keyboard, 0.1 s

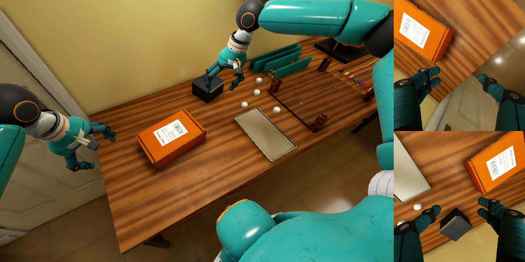R 81 425 500, -22 97 1, -97 -22 -12, 69, tips 0 -44 145, 12 42 147, -12 43 147. L -278 426 238, 7 98 21, -41 22 -89, 71, tips 0 44 145, 12 -44 146, -12 -44 146. Base. Camera 631, -1 82 58, 100 1 0

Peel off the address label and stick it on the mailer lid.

esc
